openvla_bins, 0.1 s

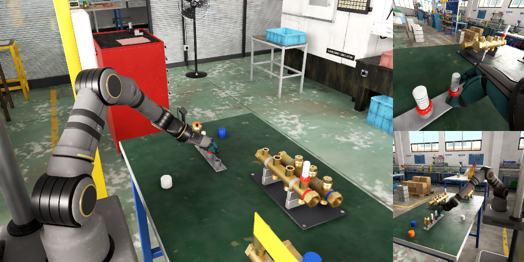R 49 67 1140, 35 50 79, 83 22 -51, 24, tips 13 13 105, 13 65 105, 5 36 62. Base. Camera 620, -4 -89 -46

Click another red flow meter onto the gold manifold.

128 128 128 128 128 128 54 128 129 128 128 127 128 128 128 128 128 128 128
